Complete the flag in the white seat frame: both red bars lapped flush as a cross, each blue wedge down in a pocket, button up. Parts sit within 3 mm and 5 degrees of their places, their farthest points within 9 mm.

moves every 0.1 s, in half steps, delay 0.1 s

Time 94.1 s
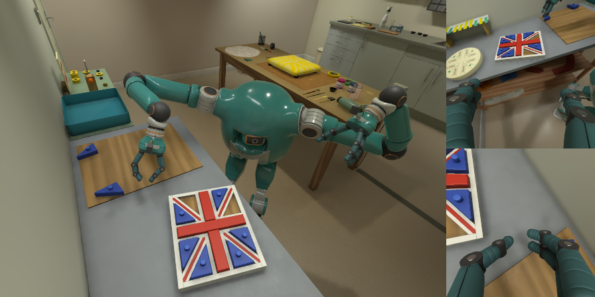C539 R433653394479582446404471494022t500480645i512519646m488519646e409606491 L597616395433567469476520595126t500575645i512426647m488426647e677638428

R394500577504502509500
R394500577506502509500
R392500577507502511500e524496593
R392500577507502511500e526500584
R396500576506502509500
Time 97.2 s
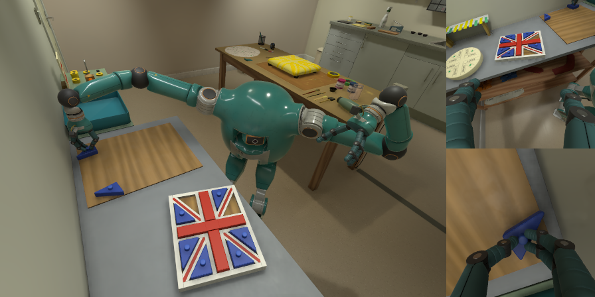C539 R358668447500600500402500483006t500489644i512513646m488512646e409608502 L597616395433567469476520595126t500575645i512426647m488426647e677637428

R500500500t500514493i500488496m500489496
R500492500
R503472497
R511452493
R535434483493498506500
R560422470483494515500
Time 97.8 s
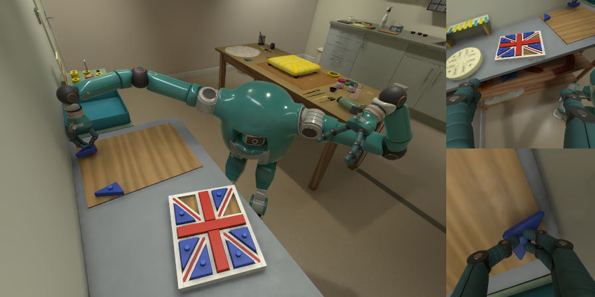C539 R360661446499600499402499483005t500490644i512512646m488511646e410607504 L597616395433567469476520595126t500575645i512426647m488426647e677637428

R572436467471490524500e522484579
R574458465462488530500e530492593
R577478464459484535500e536496592
R581486461462480539500e537496581
R593492453473474532500e524502552
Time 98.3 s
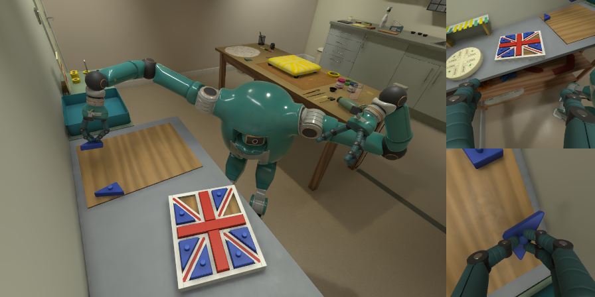C539 R379648436474591468409466477005t500490644i512512646m488511646e418604527 L597616395433567469476520595126t500575645i512426647m488426647e677638427

R602496447484468525500
R605500442494466516500
R608500439502466508500
R608500439505466505500
R608502439506464507500
